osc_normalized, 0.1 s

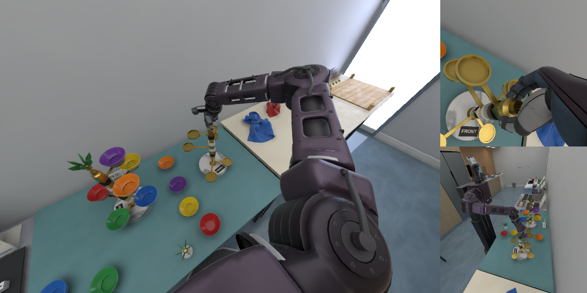R 546 -301 307, -21 7 -97, 93 -29 -22, 26, tips 12 19 104, 20 57 105, 5 59 105, -9 35 47, -18 35 43. Base. Head -36 49. Camera 114 -49 760, 53 -38 -76, -58 -81 0

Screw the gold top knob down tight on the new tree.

[-0.002, 0.000, 0.000, 0.002, 0.001, -0.184, 0.73, 0.000, 0.000, 0.000, 0.000, 0.000, 0.000, 0.000, 0.000, 0.000, 0.000, 0.000, 0.000, 0.000, 0.000, 0.000, 0.000, 0.000, 0.000, 0.000, 0.000]
